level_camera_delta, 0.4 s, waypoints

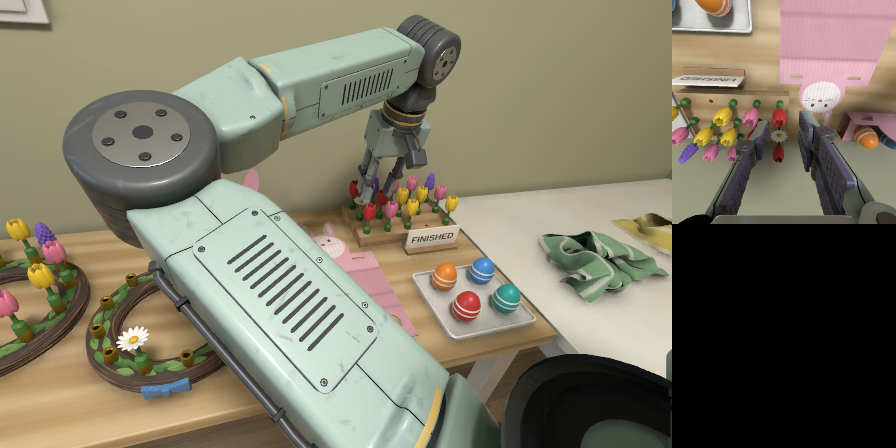R 100 304 551, -8 97 24, -95 -1 -30, 36. Camera 455, 4 58 81, 100 -8 0

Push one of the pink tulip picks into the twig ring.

R545514543501503499500
